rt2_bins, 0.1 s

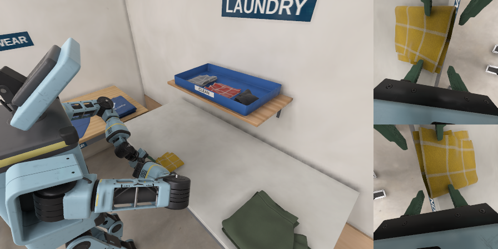R 383 -57 7, 52 21 -83, 84 1 53, 60. L 377 57 8, 52 -18 -83, -85 -1 -53, 61. Base. Camera 113 -701 860, 48 64 -59, 77 -63 -6

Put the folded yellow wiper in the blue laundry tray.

0 129 128 129 128 128 128 134 128 128 128 128 128 128 134 128 128 128
